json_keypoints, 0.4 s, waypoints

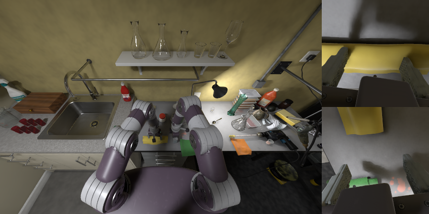R 444 -115 850, 0 0 -100, 100 1 0, 94. L 443 48 832, 1 0 -100, -17 -98 0, 94. Base. Head 0 48. Camera 22 -1 1695, 67 0 -74, 0 -100 0
{"right": {"points": [443.8, -114.3, 970.4, 386.6, -115.2, 850.5, 500.5, -114.2, 850.3]}, "left": {"points": [442.7, 48.7, 951.7, 433.5, -7.9, 831.9, 453.3, 104.4, 831.6]}, "base": [0.0, 0.0, 0.000], "head": [-0.002, 0.838]}

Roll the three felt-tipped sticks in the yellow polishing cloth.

{"right": {"points": [443.3, -114.4, 970.4, 386.1, -115.3, 850.5, 500.0, -114.3, 850.2]}, "left": {"points": [457.9, 48.8, 950.4, 448.9, -7.5, 830.5, 468.6, 104.8, 830.4]}, "base": [0.1, -0.1, 0.000], "head": [-0.012, 0.835]}
